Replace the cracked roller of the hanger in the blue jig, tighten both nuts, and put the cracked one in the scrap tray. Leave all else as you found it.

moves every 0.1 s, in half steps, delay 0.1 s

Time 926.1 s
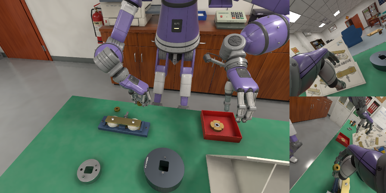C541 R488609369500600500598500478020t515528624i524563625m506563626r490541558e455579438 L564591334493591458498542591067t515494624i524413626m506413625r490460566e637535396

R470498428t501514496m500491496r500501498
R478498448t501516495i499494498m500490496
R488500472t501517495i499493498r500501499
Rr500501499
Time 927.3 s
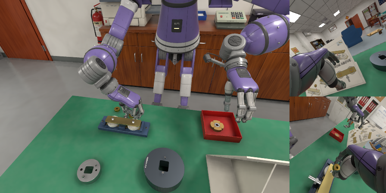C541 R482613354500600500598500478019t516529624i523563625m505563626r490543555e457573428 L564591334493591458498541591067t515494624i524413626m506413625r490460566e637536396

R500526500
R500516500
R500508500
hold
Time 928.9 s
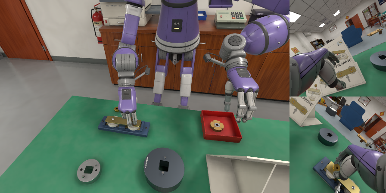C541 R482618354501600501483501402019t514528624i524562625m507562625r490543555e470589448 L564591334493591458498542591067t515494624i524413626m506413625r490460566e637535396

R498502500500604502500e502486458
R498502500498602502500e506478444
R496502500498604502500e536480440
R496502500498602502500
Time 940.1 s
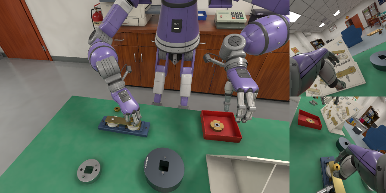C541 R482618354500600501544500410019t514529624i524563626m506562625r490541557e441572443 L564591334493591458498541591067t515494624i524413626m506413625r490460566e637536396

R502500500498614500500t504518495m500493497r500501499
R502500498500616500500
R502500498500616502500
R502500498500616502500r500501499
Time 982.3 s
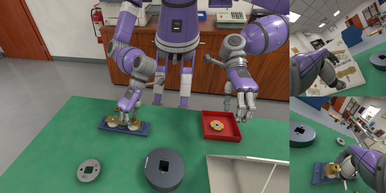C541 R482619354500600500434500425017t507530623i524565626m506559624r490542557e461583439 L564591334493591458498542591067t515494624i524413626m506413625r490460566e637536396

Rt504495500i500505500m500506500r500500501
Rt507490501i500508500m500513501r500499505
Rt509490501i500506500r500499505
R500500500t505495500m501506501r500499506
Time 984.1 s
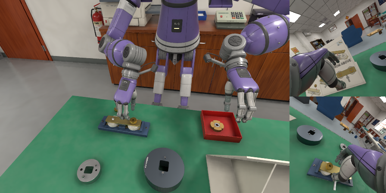C541 R478612360499600500470499405037t515521624i524573625m507573625r490540566e443576448 L564591334493591458498542591067t515494624i524413626m506413625r490460566e637536396

R474500532500428498500
R474502532500428498500
R474500534502428498500
R474500534502428500500
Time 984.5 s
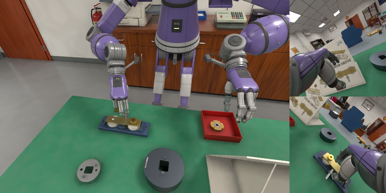C541 R473612366499600500522500402037t515521624i524573625m507573625r490540566e430565456 L564591334493591458498542591067t515494624i524413626m506413625r490460566e637536396

R472500532502428498500
R474502530500428498500
R472500530500428498500
R472504534502428498500
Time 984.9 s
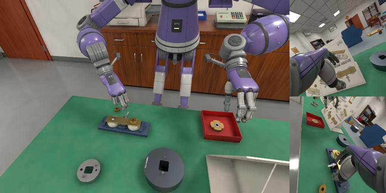C541 R467612373499600500568500426037t515521624i524573625m507573625r490540566e423556458 L564591334493591458498542591067t515494624i524413626m506413625r490460566e637536396

R472510536502434498500
R472528536500454498500
R472542532500480500500
R482534522
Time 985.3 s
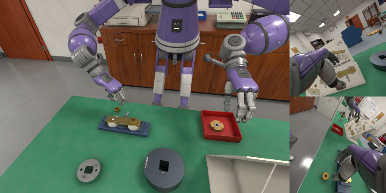C541 R462616380500600499591499458037t515521624i524573625m507573625r490540566e423556459 L564591334493591458498541591067t515494624i524413626m506413625r490460566e637536396

hold
R500502500
R500502500
hold
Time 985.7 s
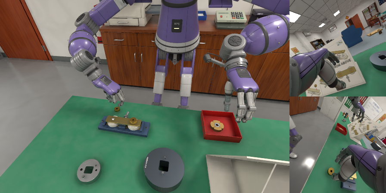C541 R460619382500600500591500459037t515521624i524573625m507573625r490540566e423556460 L564591334493591458498541591067t515494624i524413626m506413625r490460566e637536396

hold
hold
R500516500
R498532500
R498538502
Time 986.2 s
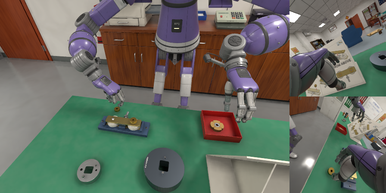C541 R460621382500600500591500458037t515521624i524573625m507573625r490540566e424558460 L564591334493591458498542591067t515494624i524413626m506413625r490460566e637536396

R498536500
R500534500
R500530500
R500520500
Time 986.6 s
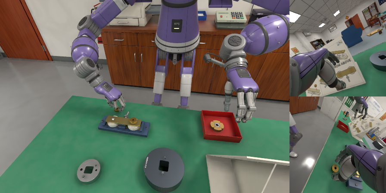C541 R460629382500600500591500458037t515521624i524573625m507573625r490540566e426561459 L564591334493591458498541591067t515494624i524413626m506413625r490460566e637536396

hold
hold
hold
hold
Re506508502
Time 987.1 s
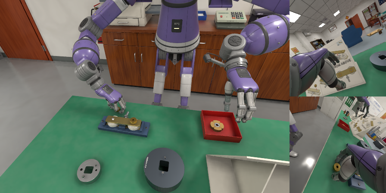C541 R460630382500600500591500458037t515521624i524573625m507573625r490540566e426561459 L564591334493591458498542591067t515494624i524413626m506413625r490460566e637536396

Re518526506
Re528542510
Re536548510
R502500500500498500500e542550508
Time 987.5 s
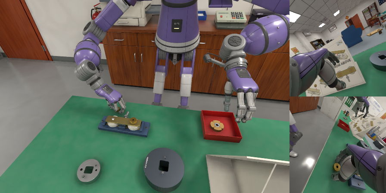C541 R460630382500600500591500458037t515521624i524573625m507573625r490540566e431568461 L564591334493591459498541591067t515494624i524413626m506413625r490460566e637536396

Re546550504
Re550550502
Re554546498
Re560544494
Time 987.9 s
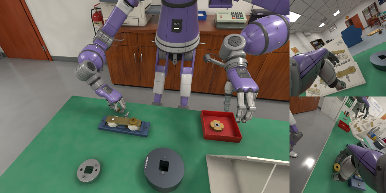C541 R460630382500600499591499459037t515521624i524573625m507573625r490540566e442579462 L564591334493591458498542591067t515494624i524413626m506413625r490460566e637536396

R500500500e564542488
Re564538484
Re550528484
hold
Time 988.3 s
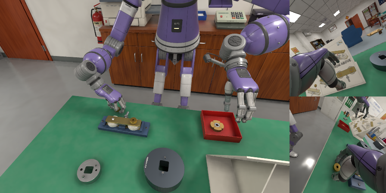C541 R460630382501600499591499459037t515521624i524573625m507573625r490540566e454586459 L564591334493591459498541591067t515494624i524413626m506413625r490460566e637536396

hold
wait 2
Rt500501500m500499500
Rt500504500i500496500m500496500
Rm500496500
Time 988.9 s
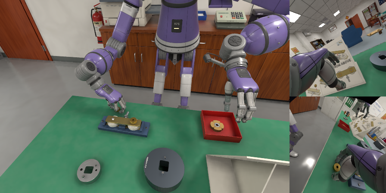C541 R460630382500600500591500459034t515522624i524572625m507571625r490540566e454587459 L564591334493591458498542591067t515494624i524413626m506413625r490460566e637536396

Rt500504500i500496500m500496500
Rt499503500i500496500m500496500
Rt499503500m500496500
Rt500503500i500496500m500495500
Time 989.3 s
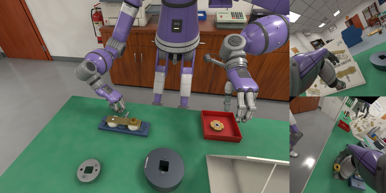C541 R460630382500600500591500459025t515527624i524566625m507566625r490540566e454587459 L564591334493591458498541591067t515494624i524413626m506413625r490460566e637536396

Rt500504500i500496500m500495500
Rt500499500i500496500m500501500
Rt500501500i499500500m500499500
Rt501508498i499498499m500496498r500500499
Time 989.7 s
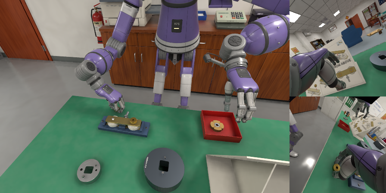C541 R460630382500600500591500459023t515526625i524564625m507565625r490540566e454587459 L564591334493591458498541591067t515494624i524413626m506413625r490460566e637536396

Rt501514497i499496499m499493498r500500497
Rt501511497i500496499m499495498
R500480500t501511497i499495499m500494498r500500497
R500454500r500500497
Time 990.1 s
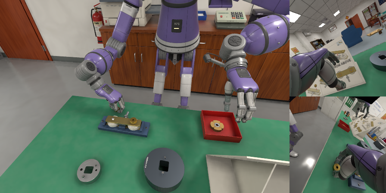C541 R460629382500600500591500459020t515529624i524564625m506564625r490540563e454586459 L564591334493591458498541591067t515494624i524413626m506413625r490460566e637536396

R500432498
R500424496r500500497
R502426478
R502436454t500511497r500501497
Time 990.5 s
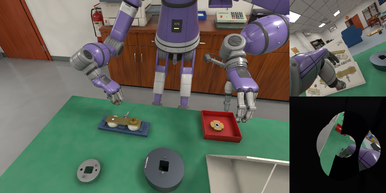C541 R460614381500600499591500459020t515529624i523564625m507564625r490540559e451584456 L564591334493591458498542591067t515494624i524413626m506413625r490460566e637536396

R500456426e484464426
R500480408r500501498e492460416
R500496414m499493497r500501498
R502500432500502500500t500513496i500494498m499492497
